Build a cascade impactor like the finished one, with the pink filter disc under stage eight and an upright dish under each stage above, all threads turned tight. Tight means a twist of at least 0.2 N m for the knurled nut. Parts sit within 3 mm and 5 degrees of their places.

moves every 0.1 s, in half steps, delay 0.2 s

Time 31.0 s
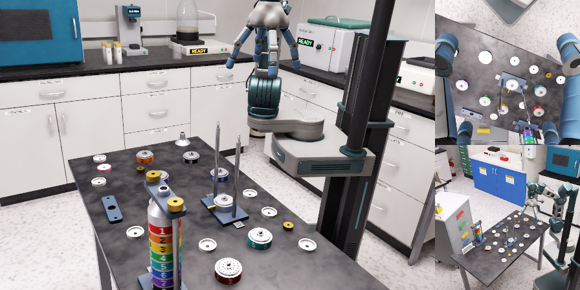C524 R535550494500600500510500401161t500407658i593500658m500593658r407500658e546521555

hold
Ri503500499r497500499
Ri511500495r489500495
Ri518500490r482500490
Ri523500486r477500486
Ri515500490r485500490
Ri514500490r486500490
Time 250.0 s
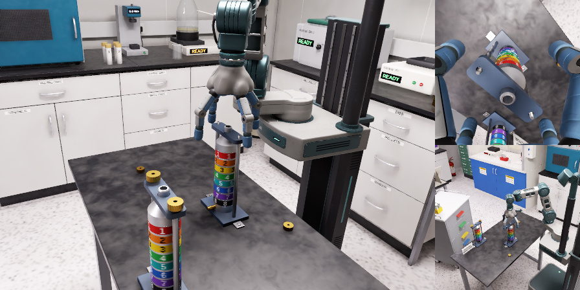C524 R511583456500600500549500413147t500417657i582500657m500583658r418500657e527503525

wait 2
R500478500t500510500i490500500m500491500r509500500
R504456502t500512500i488500500m500488500r512500500
R517446511t500512500i488500500m500488500r512500500
R535450520t500512500i488500500m500488500r512500500
R562468534t500512500i488500500m500488500r512500500
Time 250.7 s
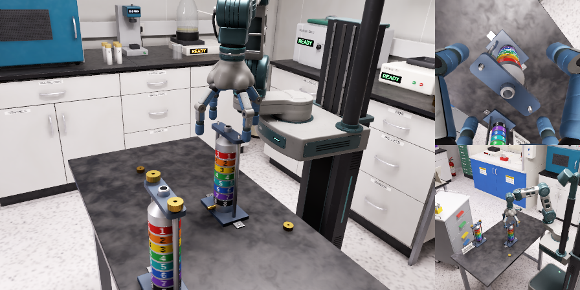C524 R511577456500600500549500413128t500427657i574500657m500574658r426500658e528502527

R581490544500498500500t500512500i488500500m500488500r512500500
R588512536500488500500t500512500i488500500m500488500r512500500
R584530519502478499500t500512500i488500500m500488500r512500500
R567544496502470499500t500512500i488500500m500488500r512500500
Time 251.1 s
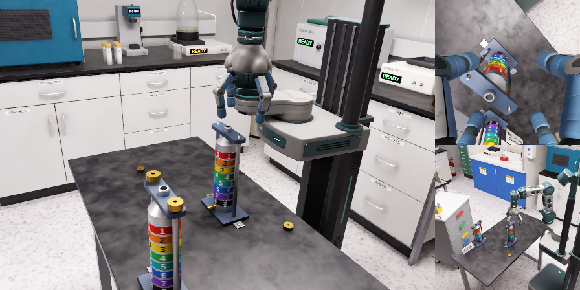C524 R525572463499600499550499414100t500442657i560500658m500561658r440500658e532500536

R546552480502466499500t500512500i488500500m500488500r512500500
R530554470502466499500t500512500i488500500m500488500r512500500
R522554464502464499500t500512500i488500500m500488500r512500500
R520554462500464500500t500512500i488500500m500487500r513500500
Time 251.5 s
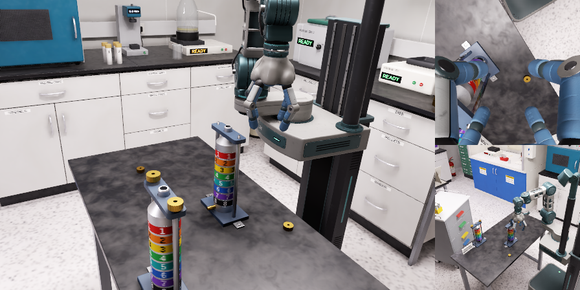C524 R538582462499600500568500427071t500457658i546500658m500547658r453500658e534501531

R520554462499464498500t500505500i488500500m500488500r512500500
R519554463499464498500t500504500i494500500m500494500r506500500
R517552462497466500500i499500499m500498499r501500499
R517552462498466501500t500507498i493500497m500492497r508500497
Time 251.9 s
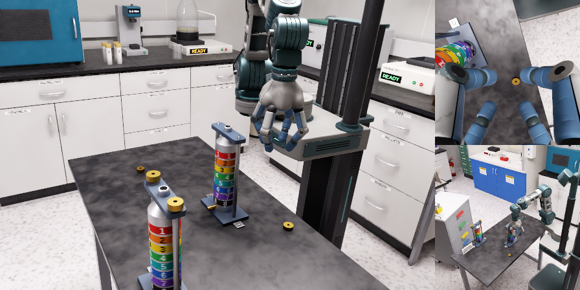C524 R543593454500600501585500448045t500468658i532500658m500533658r468500658e536503519

R519554463500464500500t500501500i499500500m500499500r501500500
R520554462499464498500t500504498i492500498m500492498r508500498
R517552462497466500500t500498501i501500501m500502501r498500501e510528453
R517550465498468501500i501500501
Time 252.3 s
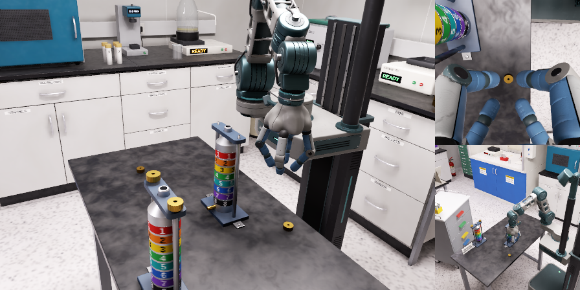C524 R547605445500600501596500472037t500472657i529500656m500528657r472500656e538507507

R515548469498470501500
R514538473497476500500
R509524482499482498500
R505510493
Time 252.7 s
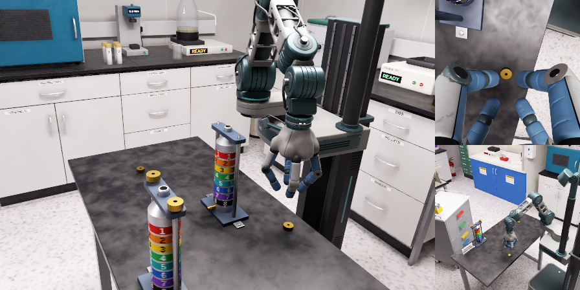C524 R550616438500600500600500495039t500471657i529500657m500529657r471500657e541512497

hold
R500500500498500501500
hold
hold
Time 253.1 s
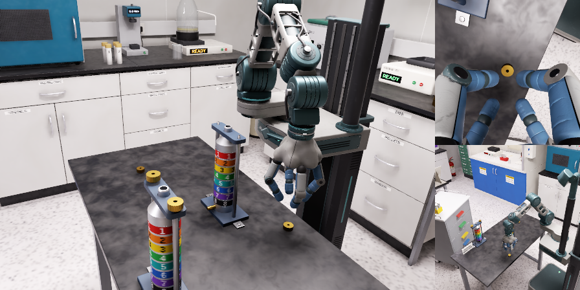C524 R551618436500600500600500501040t500471658i529500657m500529657r470500657e541513496

R502524499
R502552499
R502568499
R500568500
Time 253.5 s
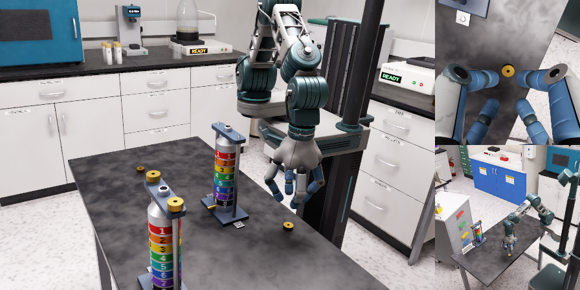C524 R551622436500600500600500501040t500471658i529500657m500529657r470500657e542515493

R500560500
R500550500
R500536500
R500524503
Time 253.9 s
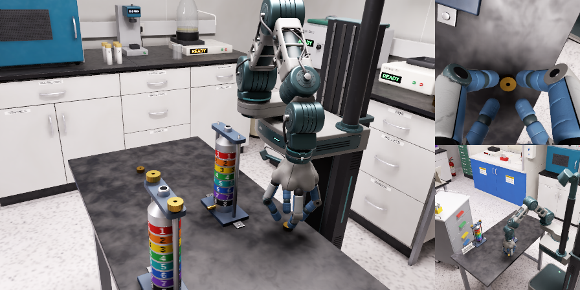C524 R551635436500600500600500501040t500471658i529500657m500529657r470500657e543521487

R500512500
R500504500
Rt500499500
hold
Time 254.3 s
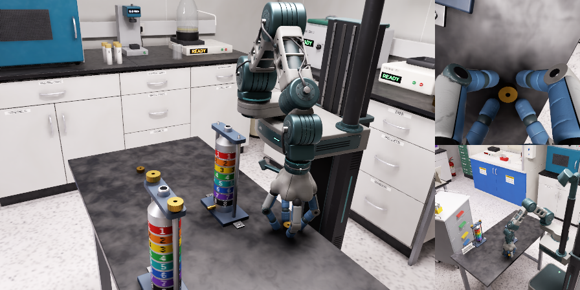C524 R551640436500600500600500501040t500471657i529500657m500529657r470500657e543522485

Rt500506500i494500500m500495500r505500500
Rt500504499i496500499m500496499r504500499
Rt500511496i484500494m500484494r516500494
Rt500517492i474500487m500474487r526500487
Rt500517491i473500485m500473486r526500486
Rt500511495i481500490m500482491r518500491
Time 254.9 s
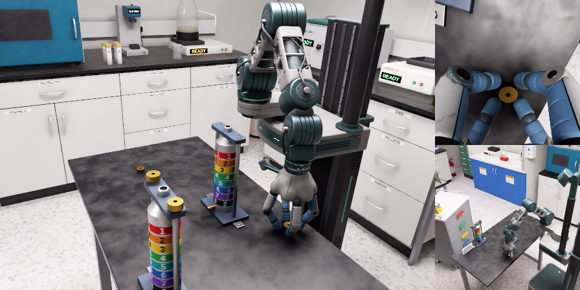C524 R551640436500600500600500501023t500479655i521500655m500521655r479500655e543522485

Ri481500489m500482490r519500490
Rt500511495i480500489m500481490
Rt500512494m500480489r520500489
Ri479500488
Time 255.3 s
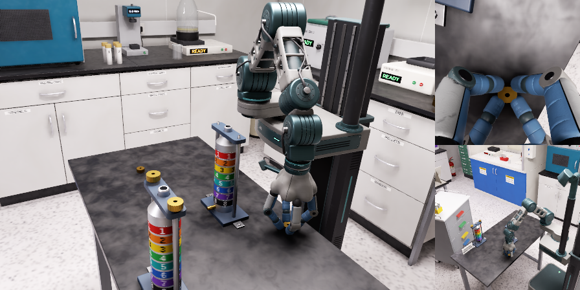C524 R551640436500600500600500501020t500480655i519500655m500519654r480500654e543522485

Ri478500488m500479488r521500488
Rt500513494
Ri478500487
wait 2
R500494500
R500488500
R501476502
